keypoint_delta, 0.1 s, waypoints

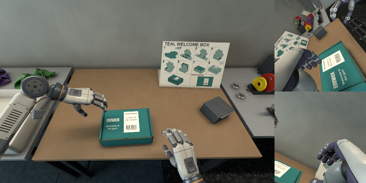R 108 496 193, -33 56 76, -3 -81 58, 46, tips 14 17 124, 21 77 125, 4 77 125, -12 77 121, -28 80 109. L -180 467 306, 24 97 4, -96 24 -16, 74, tips 15 -2 125, 21 -91 125, 4 -91 125, -13 -92 122, -28 -94 108. Base. Head 6 48. Camera 671, 0 74 67, 100 0 0

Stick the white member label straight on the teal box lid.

done
